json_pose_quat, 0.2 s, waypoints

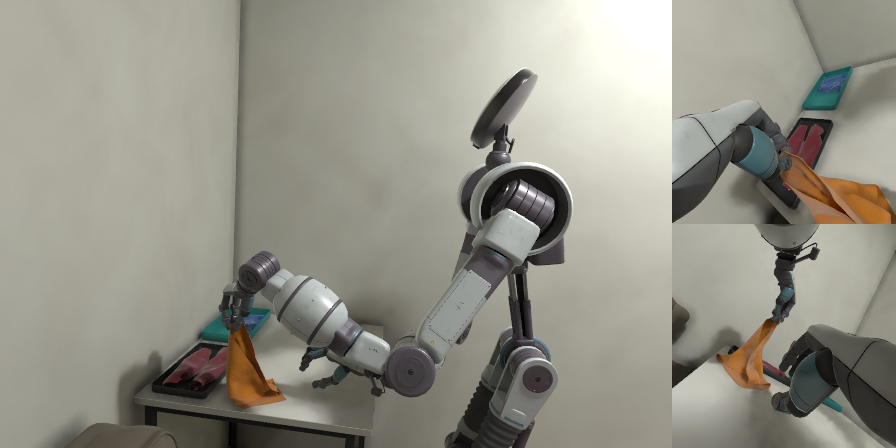R 538 149 66, 76 -12 -64, 64 -10 76, 40, tips 21 28 153, 30 88 155, 6 88 154. L 766 188 209, 15 -12 -98, -76 62 -19, 0, tips 22 -50 152, 30 -68 154, 6 -66 153. Base. Camera 293 1400 704, 16 -98 -14, -98 -17 6
{"right": {"position": [0.538, 0.149, 0.066], "rotation": [0.320, 0.690, 0.588, 0.275], "gripper": 0.040, "thumb": [0.021, 0.028, 0.153], "index": [0.030, 0.088, 0.155], "middle": [0.006, 0.088, 0.154]}, "left": {"position": [0.766, 0.188, 0.209], "rotation": [0.041, -0.428, 0.899, -0.084], "gripper": 0.000, "thumb": [0.022, -0.050, 0.152], "index": [0.030, -0.068, 0.154], "middle": [0.006, -0.066, 0.153]}, "base": [0.000, 0.000, 0.000]}

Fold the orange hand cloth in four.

{"right": {"position": [0.544, 0.155, 0.064], "rotation": [0.318, 0.689, 0.590, 0.276], "gripper": 0.050, "thumb": [0.021, 0.023, 0.154], "index": [0.030, 0.093, 0.155], "middle": [0.006, 0.092, 0.155]}, "left": {"position": [0.765, 0.188, 0.212], "rotation": [0.040, -0.428, 0.898, -0.090], "thumb": [0.024, -0.068, 0.144], "index": [0.029, -0.054, 0.148], "middle": [0.006, -0.062, 0.151]}}
